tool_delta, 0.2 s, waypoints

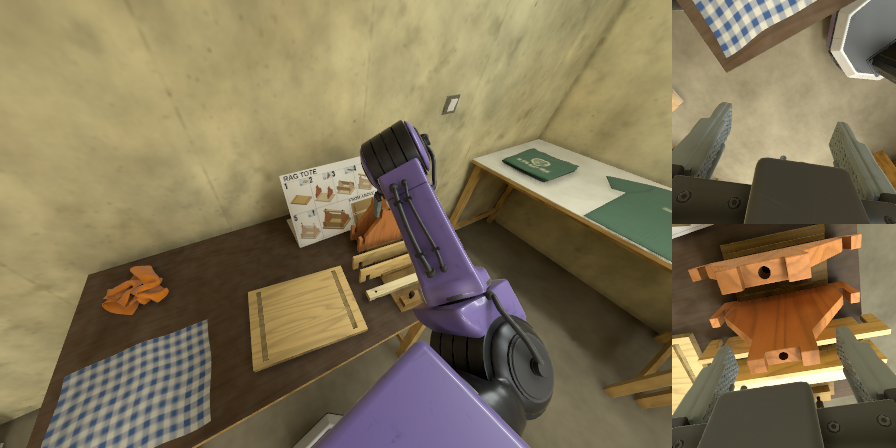R 192 522 618, 0 100 0, 93 0 36, 94. L -488 425 -107, 0 100 0, 98 0 -21, 94. Base. Head -38 44. Camera 725, 0 69 72, 100 0 0

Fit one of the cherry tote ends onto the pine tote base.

R500500512500500500500 L500500500 B500500500
